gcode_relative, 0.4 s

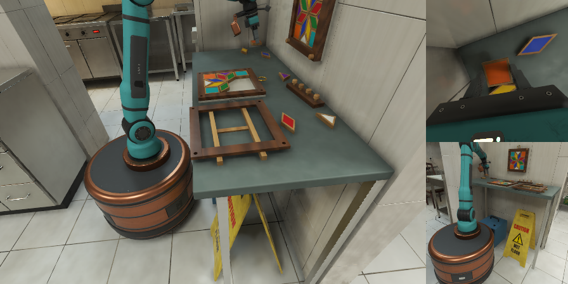R 748 327 924, 26 -2 -97, -11 -99 -1, 56. Camera 396 -921 1232, 4 78 -63, 99 -10 -6

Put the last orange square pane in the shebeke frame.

G91 G1 X-28.6 Y-85.3 Z0.6 A-0.1 B-0.2 C-14.6 S46.3
